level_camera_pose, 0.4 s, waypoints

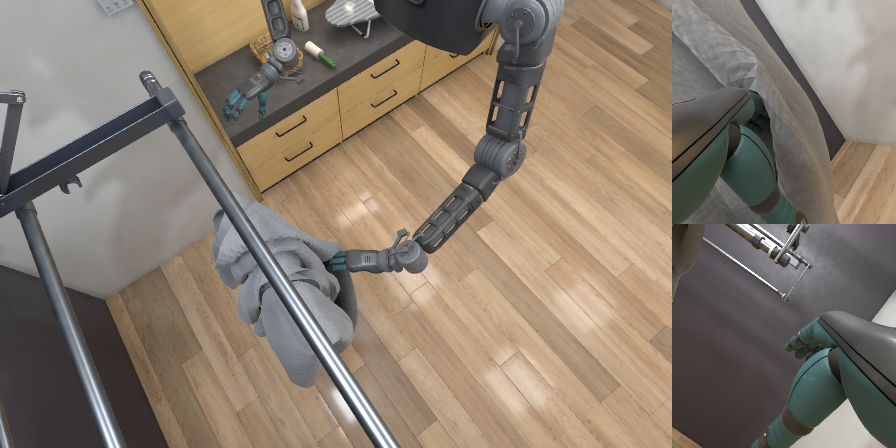R -354 933 767, -44 79 -43, -57 -61 -55, 96, tips 15 -12 123, 21 106 124, 4 106 125, -12 107 121. L -63 1119 347, -45 89 2, 89 45 -1, 96, tips 15 20 119, 21 -118 118, 4 -114 121, -12 -115 117. Base. Camera 2218, -8 92 40, 100 8 0
R411733442456579457443439445096t500500500i500500500m500500500r500500500 L484780337455589502589545499096t500500500i500500500m500500500r500500500 B500500500

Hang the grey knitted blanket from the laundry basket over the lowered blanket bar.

L491770339454589501589546501096t500501499i500501500m500499500r500499500
